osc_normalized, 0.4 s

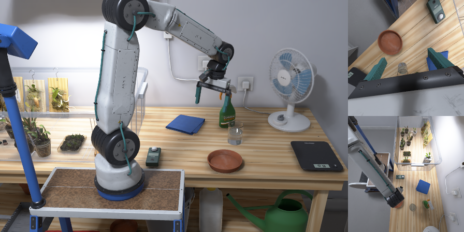R 521 -361 263, -3 13 -99, 43 90 11, 110. Camera -743 -308 873, 88 7 -46, 6 -100 -2

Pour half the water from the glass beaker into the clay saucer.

[0.206, -0.260, -0.135, 0.112, 0.080, -0.451, -1.00]
